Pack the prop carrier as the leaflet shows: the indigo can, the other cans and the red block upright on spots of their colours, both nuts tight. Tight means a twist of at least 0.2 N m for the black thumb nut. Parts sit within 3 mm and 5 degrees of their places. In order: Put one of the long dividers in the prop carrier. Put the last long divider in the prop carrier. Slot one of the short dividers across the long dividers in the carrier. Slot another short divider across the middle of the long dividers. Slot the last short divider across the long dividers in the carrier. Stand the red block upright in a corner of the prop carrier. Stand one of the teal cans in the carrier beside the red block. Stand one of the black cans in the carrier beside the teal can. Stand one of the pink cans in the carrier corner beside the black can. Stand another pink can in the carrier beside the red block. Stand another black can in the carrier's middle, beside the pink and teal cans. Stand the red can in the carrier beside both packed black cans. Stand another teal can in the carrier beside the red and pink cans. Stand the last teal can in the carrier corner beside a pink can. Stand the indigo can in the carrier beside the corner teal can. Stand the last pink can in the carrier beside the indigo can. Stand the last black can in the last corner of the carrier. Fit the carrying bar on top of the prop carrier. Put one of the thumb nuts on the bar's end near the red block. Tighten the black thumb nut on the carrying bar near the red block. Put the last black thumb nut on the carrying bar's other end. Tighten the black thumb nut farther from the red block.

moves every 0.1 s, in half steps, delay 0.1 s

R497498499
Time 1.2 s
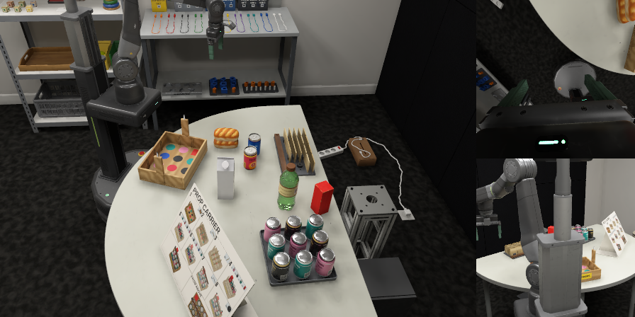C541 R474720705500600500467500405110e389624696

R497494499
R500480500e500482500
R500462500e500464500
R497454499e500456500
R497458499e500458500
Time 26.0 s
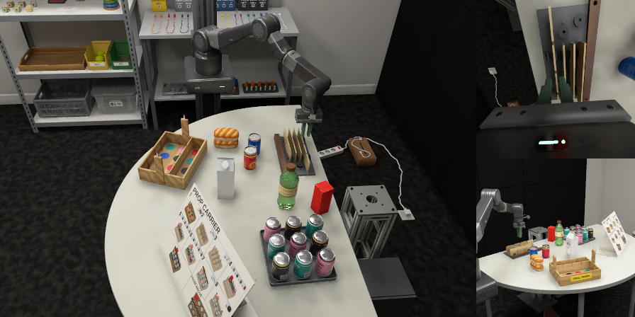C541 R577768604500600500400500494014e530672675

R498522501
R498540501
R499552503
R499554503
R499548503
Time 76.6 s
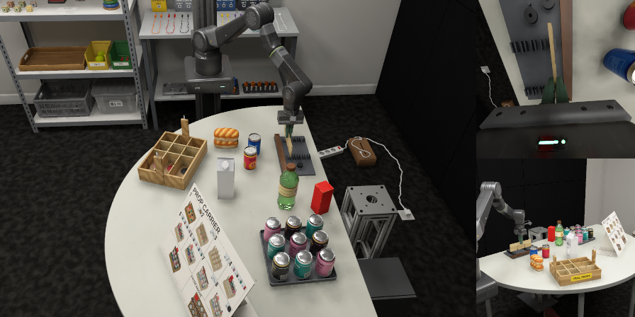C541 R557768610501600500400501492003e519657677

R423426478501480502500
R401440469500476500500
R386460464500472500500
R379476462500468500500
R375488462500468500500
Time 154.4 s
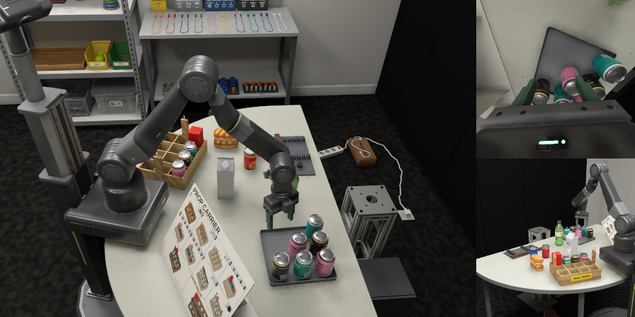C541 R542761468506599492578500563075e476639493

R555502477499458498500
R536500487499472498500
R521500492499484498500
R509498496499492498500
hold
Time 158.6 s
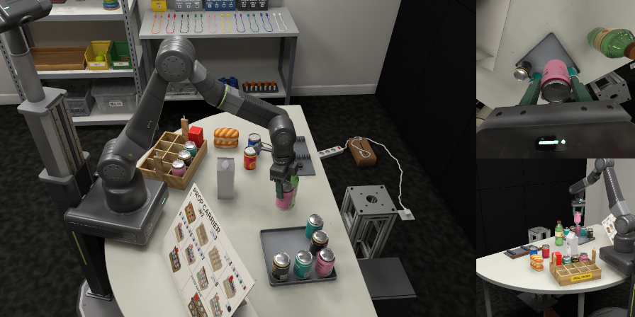C541 R535730486511599495541500591057e451622502

R419460597500478500500
R419470597501478502500
R418478599503480501500
R418484599503478501500
R416490600500478500500
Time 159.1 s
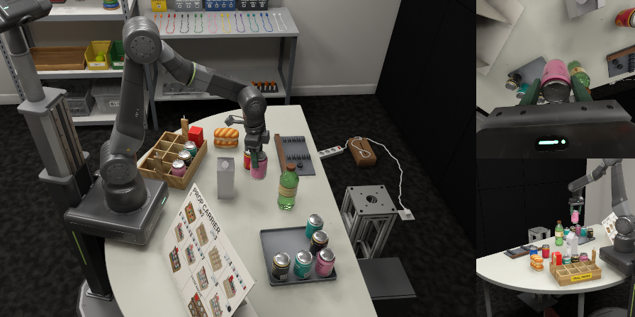C541 R513723513512599497521500598057e429613508

R416494602500478500500
R416498602503478501500
R416502600503478501500
R416504600500478500500
R416502602500478500500
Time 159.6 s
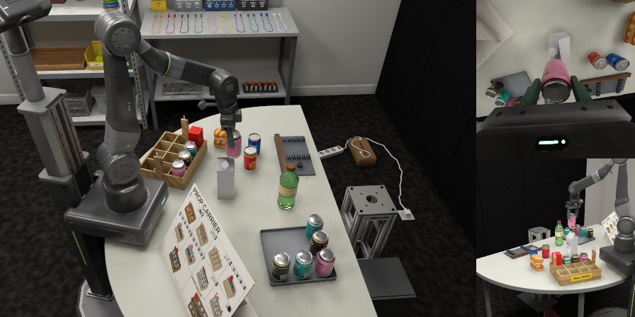C541 R489723543513599499499501600057e415611510

R416502602503478501500
R416504600503478501500
R416504600501478502500
R418504601501478502500
R418504601503478501500
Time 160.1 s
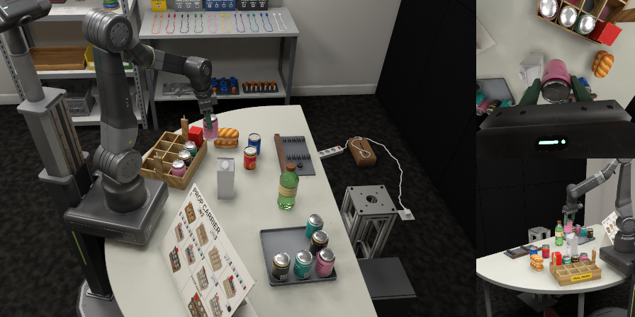C541 R467724571512599502479501598057e410611513

R416504602503478501500
R416504602501478502500
R418510599500478500500
R421522596502478499500
R427536589503480501500
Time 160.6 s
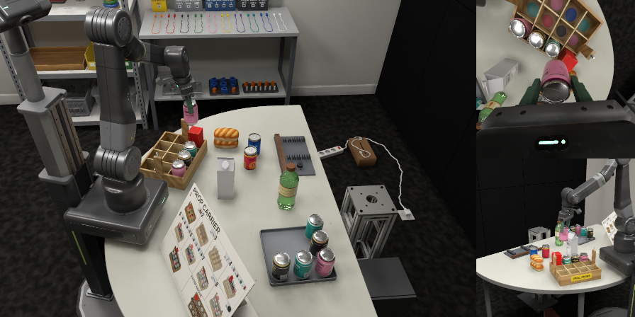C541 R447726595512599504461501592057e407613526

R443550570501484502500
R461556549501490502500
R478550526501494502500
R490536508
R498518501
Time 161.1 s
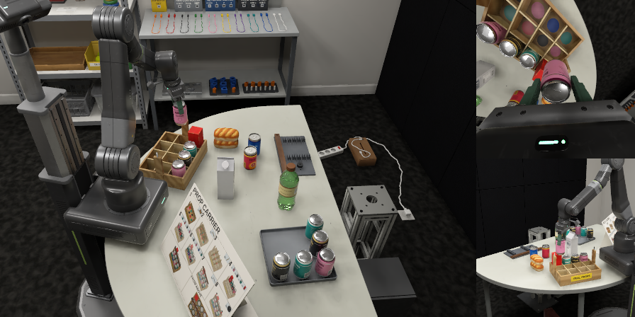C541 R437740607510599505453500588057e406618540

hold
hold
R501498497
hold
hold
R502498495
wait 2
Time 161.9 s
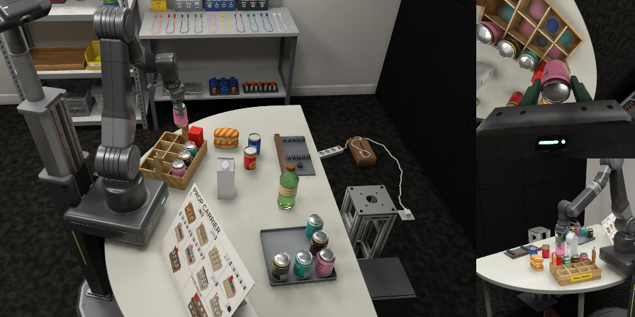C541 R437740606510599505453500588057e407618541

R501498497
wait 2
R499510498
R499524498502500499500
R500542500
R501554497
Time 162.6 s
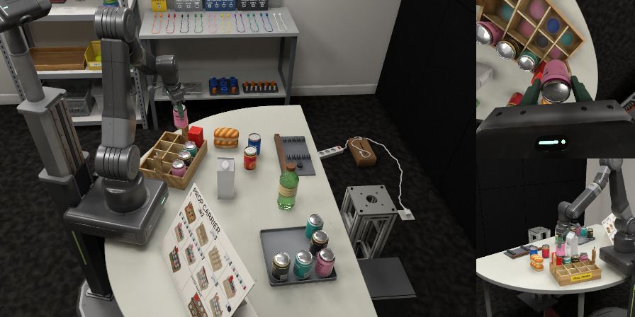C541 R437744607511599506453500588057e407620545

R501564497
R501562497
R499552498
R499540498
R501532497
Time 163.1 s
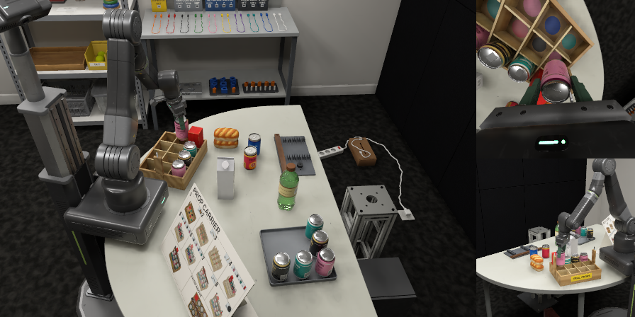C541 R437760607511599506453500588057e409626557

R501532497
R501542497
R499552498
R499544498
R501530497
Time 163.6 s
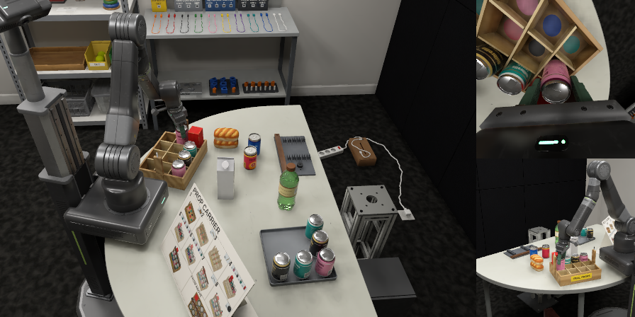C541 R437772607511599506453500588057e410633566

R501520497
R501516497
hold
R499502498
hold
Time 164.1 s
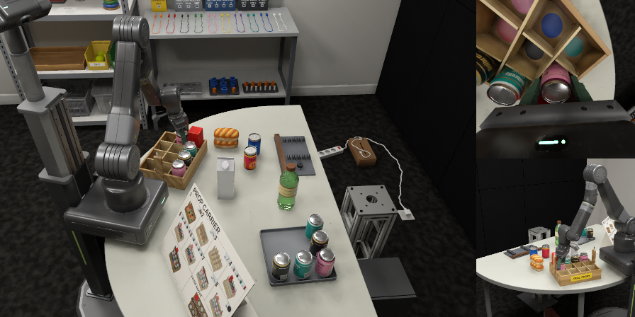C541 R437777607511599506453500588057e410635569

hold
R501498497
hold
hold
hold
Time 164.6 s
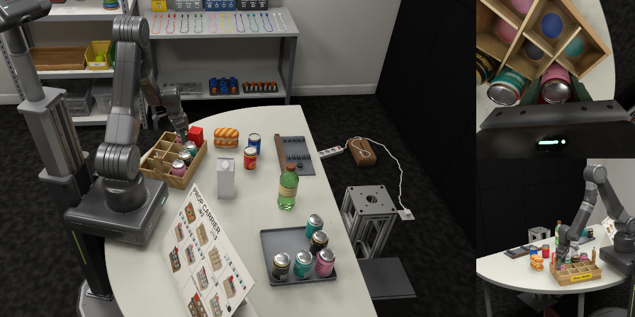C541 R437777607511599506453500588057e411635569

R500500500500500500510
R500500500500500500508
hold
hold
hold
hold
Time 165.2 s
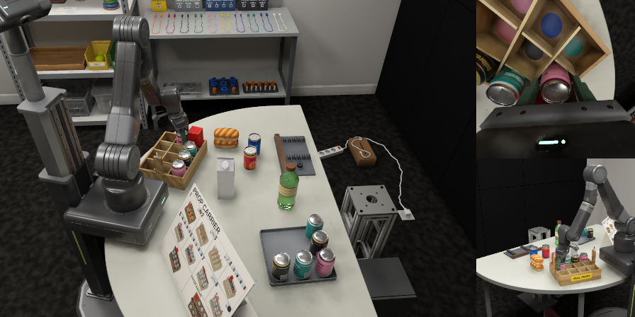C541 R437777607511599506453500588065e411636569

R501498497
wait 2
R499488498
R499472498
R499442498
R501416497
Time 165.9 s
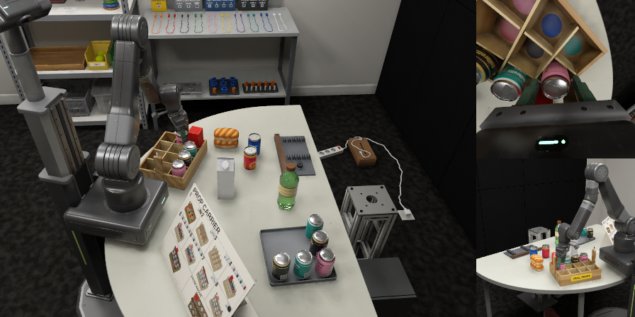C541 R437768607511599506453500588065e410631564

R502392495
R503382490500502500500
R513388478498504501500
R524402461498508501500
R539420438498512501500
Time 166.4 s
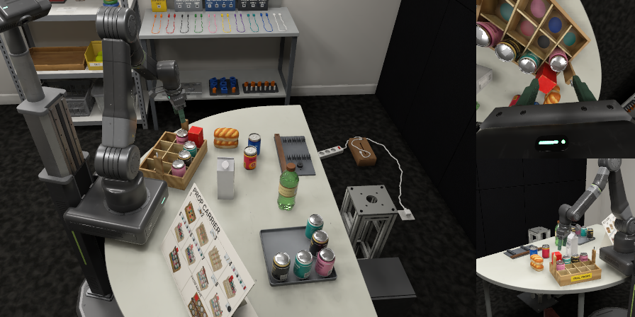C541 R441739601511599506457500590065e408617539

R548436418499514503500
R558456404499518503500
R565472394498520501503
R568488391498520501500
R567498389499520503500
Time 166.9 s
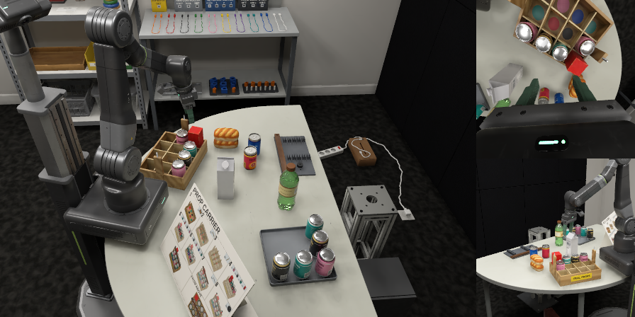C541 R456730577509599504471499596065e409611518

R565506390499520503500
R565514390498522501500
R566518392498522501500
R566522392498520501500
R568526391498520501500
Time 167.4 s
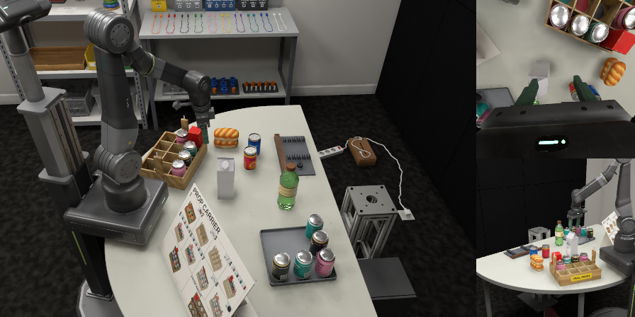C541 R475734544507600502492499600068e413611511

R566528392498520501503
R566528392498520501500
R566528392498520501500
R566530392498520501500
R566530392498520501500
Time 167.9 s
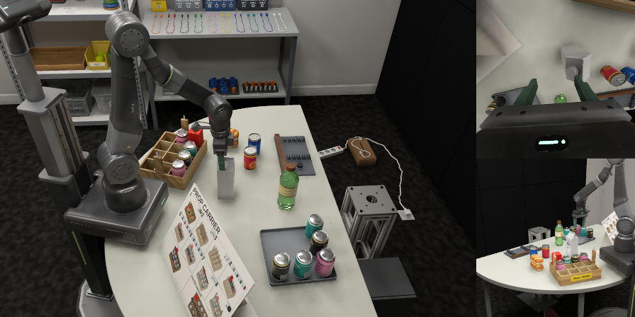C541 R493742516505600501511499599071e427613510

R566528392498520501500
R566528392498520501500
R564530393498520501500
R564530393498520501503
R564528393499520503500
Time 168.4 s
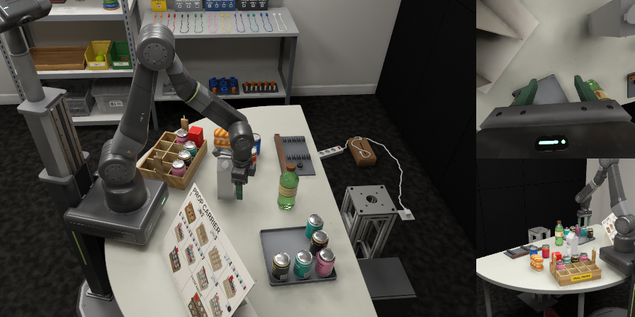C541 R509749490503600500527499596071e447620502

R566528392499520503500
R566530392498522501500
R564530393500522500500
R563528395500520500500
R561528396500518500500
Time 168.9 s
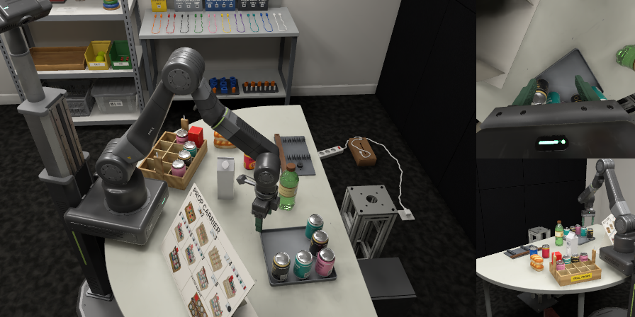C541 R528757458501600500547499588074e466632487

R557524406498518501500
R548520422499516503503
R532514448500510500500
R518510468499506498500
R508502486
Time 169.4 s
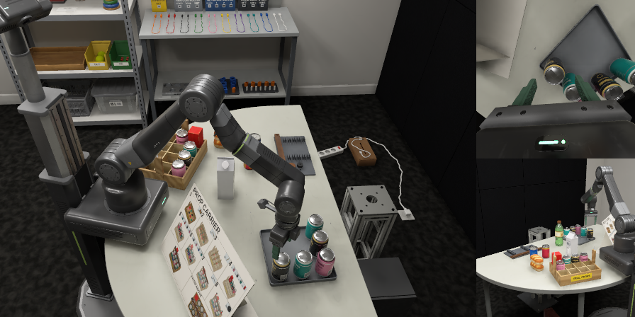C541 R537761442500600501556499583074e475642477

R501500497500500500503
hold
hold
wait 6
R497496503
hold
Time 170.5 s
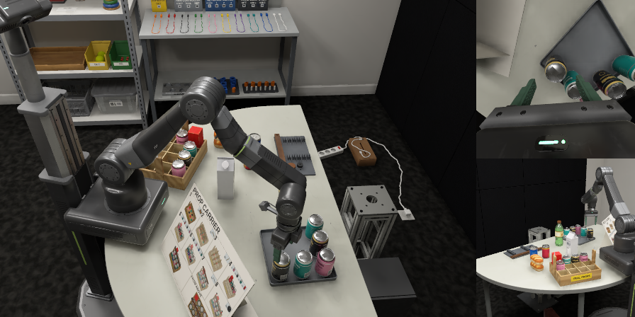C541 R538761442500600501556499583077e476643477

R497498503
hold
hold
R498508501
R498522501
R500540500
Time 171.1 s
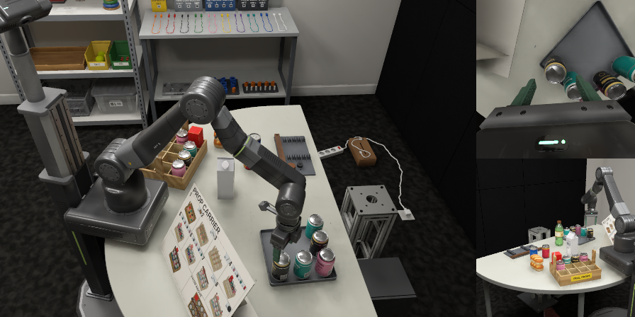C541 R538765442500600501556500583077e477644477

R500552500
R498554501
R498548501
R498534501
R498522501497500499473
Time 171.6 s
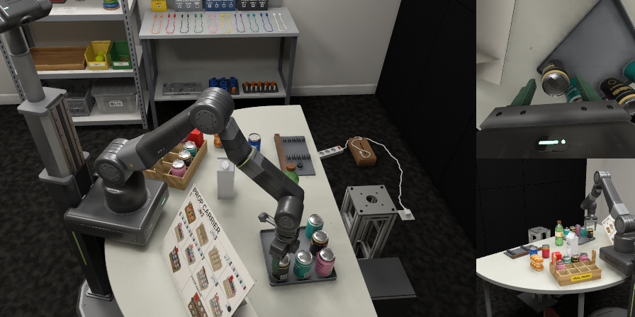C541 R538777442500600501556500583077e482651475

R498510501
R499504503500500500500
hold
hold
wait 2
R498486501500500500490
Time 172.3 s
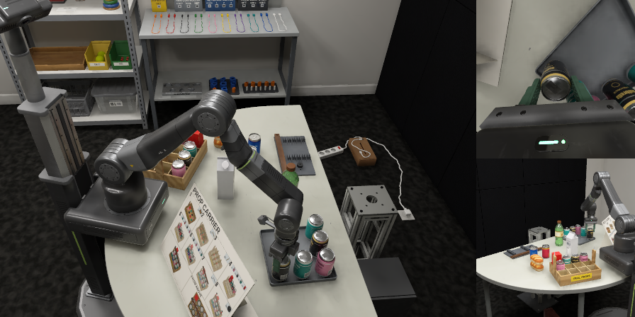C541 R538778442500600500556500583057e483651475

R498468501
R498436501
R495408504
R490386508500502500500
R484378515
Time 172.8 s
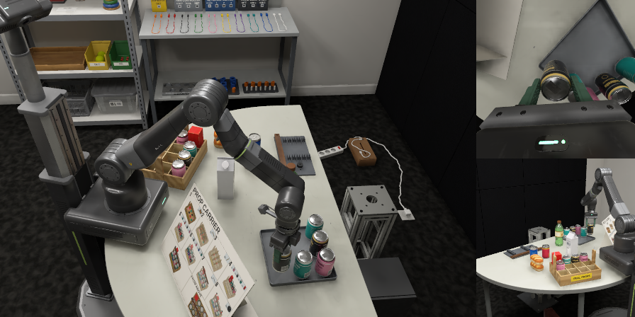C541 R537760443500600500556500583057e474641478

R472378523500502500500
R460384534500504500500
R444398549500506500500
R429414561500506500500
R416438572500508500500
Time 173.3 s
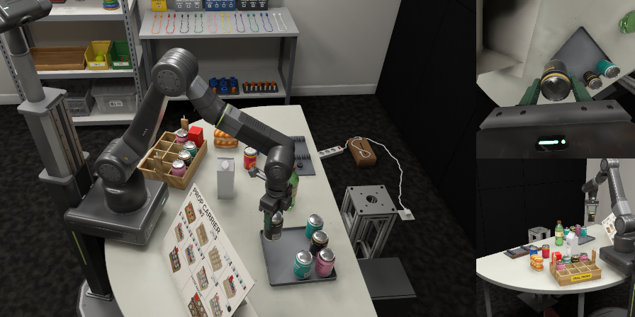C541 R524731454501600500559500580057e452623487

R408462579501510502500
R403484583501510502500
R404500585501510502500
R405512587502510499500
R407516588502510499500
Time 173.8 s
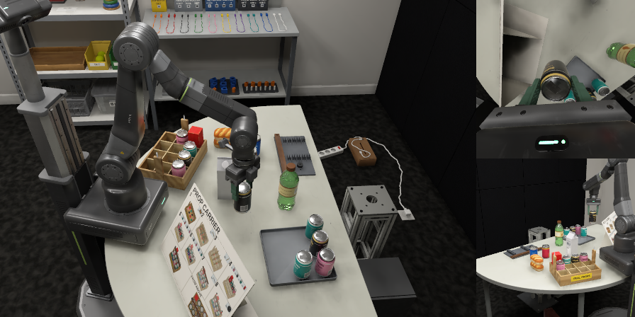C541 R497728479501600500567500574057e428613497

R411518593501508502500
R417518597501508502500
R420520600500510500500
R423518602502510499500
R428518604503510501500
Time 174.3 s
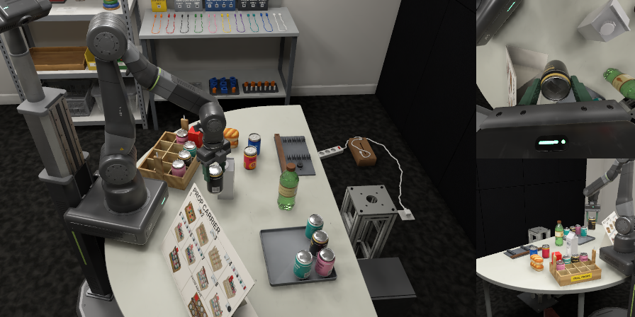C541 R477733503501600499573500568057e410610501

R431518607503510501500
R435520610503510501500
R437520611503510501500
R440518612501510502500
R442518614501510502500
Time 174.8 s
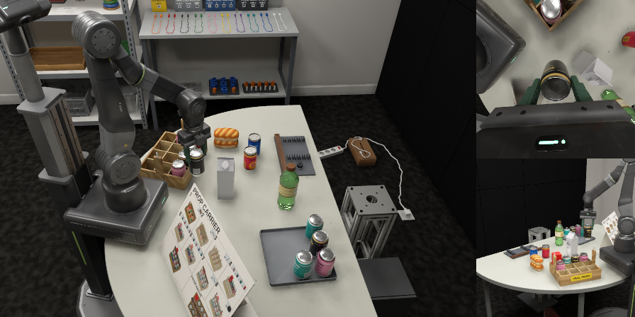C541 R458738535500600499580500560057e406609504

R445518615503510501500
R446518617503510501500
R447518616503510501500
R448520618503508501500
R451520619501508502500
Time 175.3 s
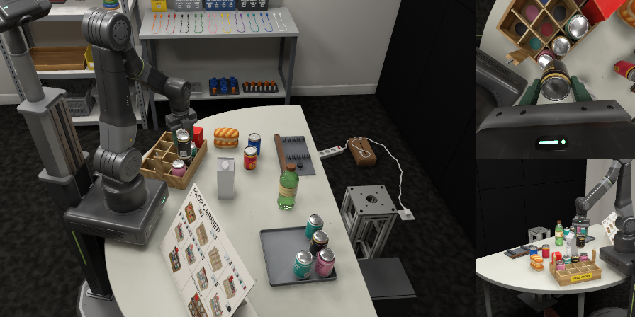C541 R444743564500600500584500554057e409611519

R452518616501510502500
R457516606502510499500
R464512591502508499500
R477508564
R487506539501502502500
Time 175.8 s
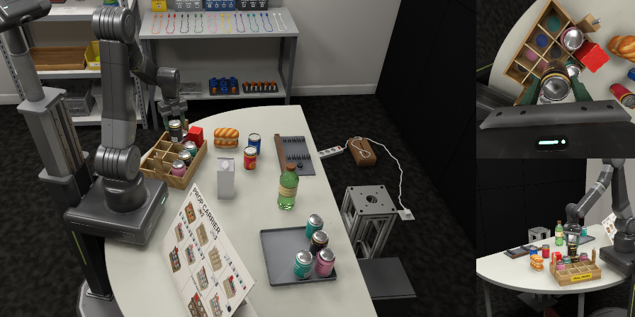C541 R434748590501600500588500548057e408617537

R494502519
hold
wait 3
R501498497
R502498495
hold
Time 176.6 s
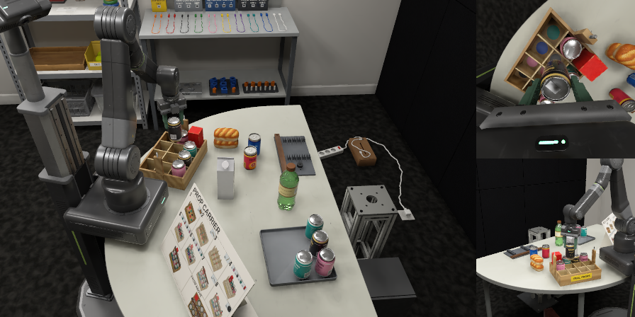C541 R433748592500600500588500547057e408617539

hold
hold
R501510497
R499524498
R499540498
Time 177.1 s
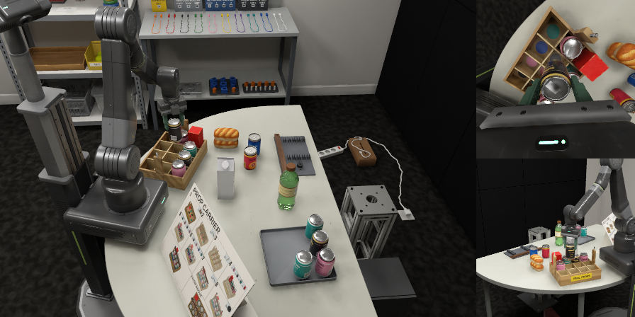C541 R433752592500600500588500547057e408618541

R499552498
R501548497
R501538497
R501532497
R499534498
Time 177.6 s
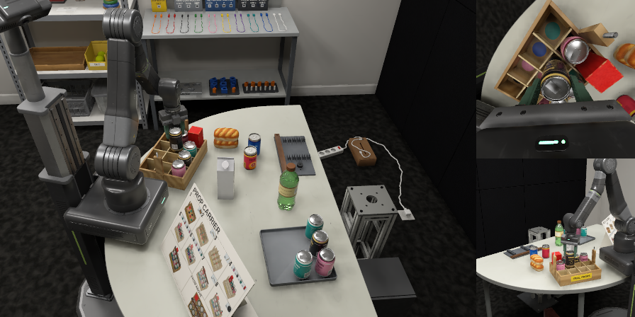C541 R433764592500600500588500547057e410624552

R499542498
R499550498
R501544497
R501532497
R501520497
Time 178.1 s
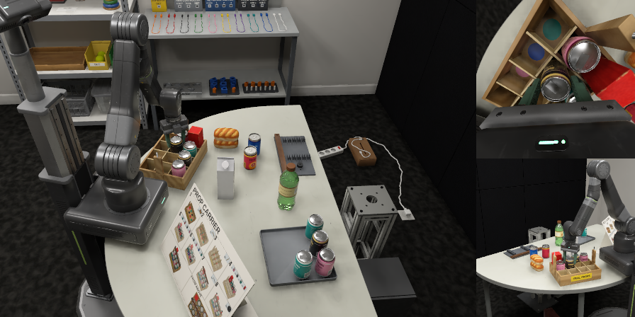C541 R433775592500600500588500547057e412631563

R499514498
hold
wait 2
R499498498
hold
hold
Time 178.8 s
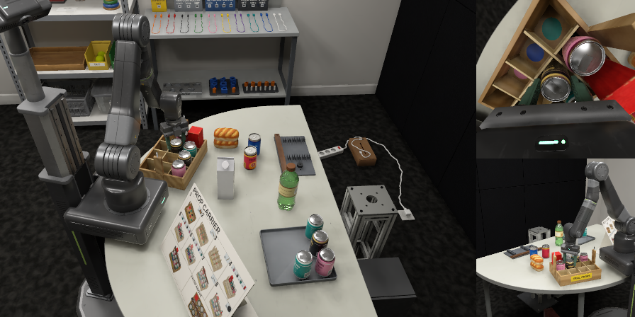C541 R433777592500600500588500547057e412632564

R501498497
R501500497500500500510
R502500499500500500508
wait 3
R499498498
hold
hold
R501488497
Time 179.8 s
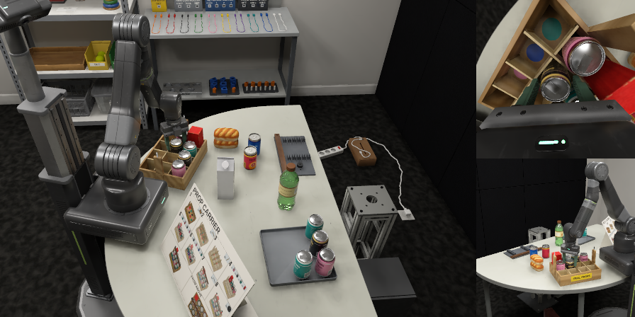C541 R433777592500600500588500547065e412632564

R501472497
R500444496
R501422497
R511418496
R528428496
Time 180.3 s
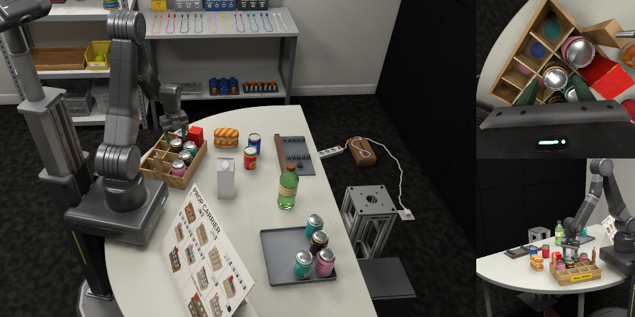C541 R434761591500600500588500547065e410623550

R555446494500502500500
R584464490500502500503
R608482487
R623498486500502500505
R627510484
